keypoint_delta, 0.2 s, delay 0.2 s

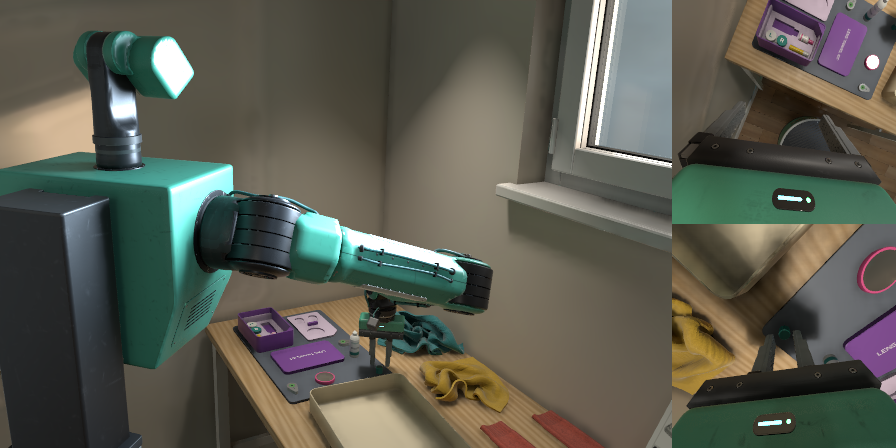R 127 769 1383, 0 100 0, -99 0 14, 27. L -359 593 1425, 34 91 26, 65 -2 -76, 110. Base. Camera 812, 1 28 96, 100 -2 0

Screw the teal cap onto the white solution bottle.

R499502500500500500500500500 L500500500500500500500500500 B500500500
